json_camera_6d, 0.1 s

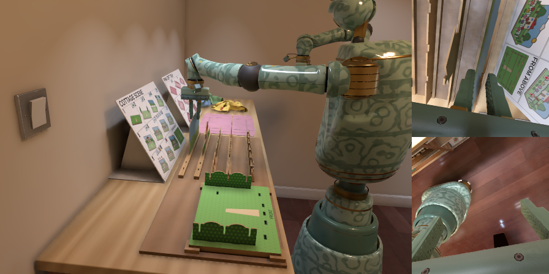R 477 -259 1523, -3 95 32, 39 -29 88, 110. L -46 -87 1250, -3 95 32, -99 -6 9, 17. Base. Camera 461, 3 -95 -32
{"right": {"position": [0.477, -0.259, 1.523], "rotation": [-0.921, -0.147, 0.361, 0.389, -0.285, 0.876], "gripper": 0.110}, "left": {"position": [-0.046, -0.087, 1.250], "rotation": [-0.102, 0.318, -0.943, -0.994, -0.062, 0.087], "gripper": 0.017}, "base": [0.000, 0.000, 0.000]}

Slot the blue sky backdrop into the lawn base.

{"right": {"position": [0.477, -0.259, 1.523], "rotation": [-0.921, -0.147, 0.361, 0.389, -0.285, 0.876], "gripper": 0.110}, "left": {"position": [-0.047, -0.082, 1.252], "rotation": [-0.102, 0.318, -0.942, -0.994, -0.063, 0.086], "gripper": 0.017}, "base": [0.000, 0.000, 0.000]}
